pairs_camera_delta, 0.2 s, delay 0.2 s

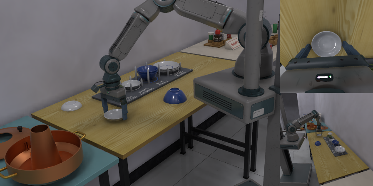R -107 90 1518, 7 92 38, -73 -21 65, 110. Base. Camera 679, -8 -92 -38

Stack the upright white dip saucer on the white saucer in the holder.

position x=+0 y=+0 z=+0 rotation rx=+0.0 ry=+0.0 rz=+0.0 grip=-50 | base forward=+0 left=+0 turn_left=+0.0
